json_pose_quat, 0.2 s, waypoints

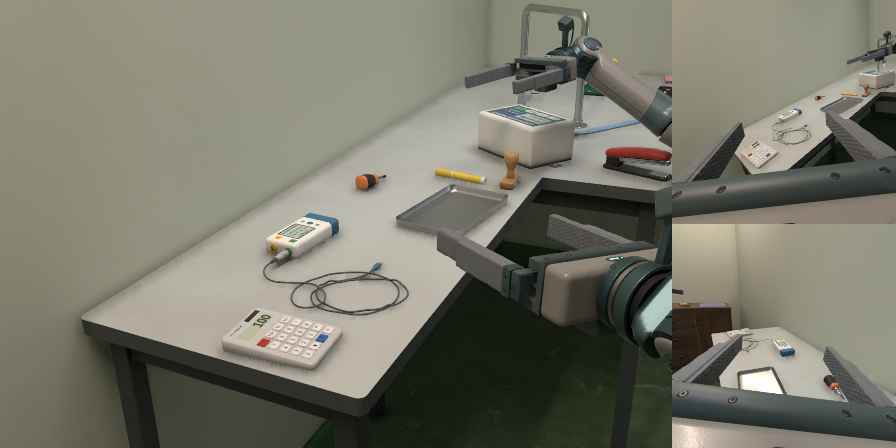R 354 -640 1026, 90 42 -7, 42 -91 -8, 128. L 578 100 1039, 30 -95 -7, -95 -29 -10, 128. Camera 815 773 1354, -9 -92 -39, -99 11 -5
{"right": {"position": [0.354, -0.640, 1.026], "rotation": [0.175, -0.720, -0.128, -0.659], "gripper": 0.128}, "left": {"position": [0.578, 0.100, 1.039], "rotation": [0.374, 0.568, -0.462, 0.570], "gripper": 0.128}}

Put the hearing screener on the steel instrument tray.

{"right": {"position": [0.354, -0.641, 1.026], "gripper": 0.104}, "left": {"position": [0.578, 0.100, 1.040]}}
